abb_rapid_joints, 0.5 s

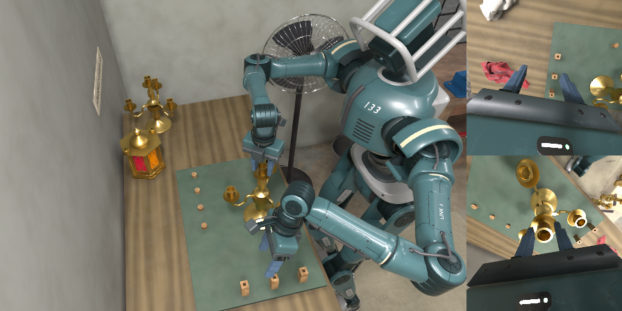R joints 93 8 -81 89 -87 99 -149, 422 37 259, 0 0 -100, -77 64 0, 39. L joints 85 64 -71 106 -104 93 32, 498 335 273, 31 8 -95, -11 -99 -11, 66. Torso joints 447. Base. Camera 652 745 1081, -14 -69 -72, -97 23 -3
T_ROB_R: MoveAbsJ [92.7,8.2,-81.5,89.4,-87.3,98.9,-148.6], vmax, fine, tool0;
T_ROB_R: g_MoveTo 38.9;
T_ROB_L: MoveAbsJ [84.6,63.7,-70.8,105.9,-103.7,93.5,32.4], vmax, fine, tool0;
T_ROB_L: g_MoveTo 66.2;
Set_torso [447.4];
Set_base [0.0,0.0,0.0];

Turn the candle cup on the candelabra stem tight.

T_ROB_R: MoveAbsJ [92.6,8.2,-81.4,89.4,-87.3,98.9,-153.7], vmax, fine, tool0;
T_ROB_R: g_MoveTo 18.6;
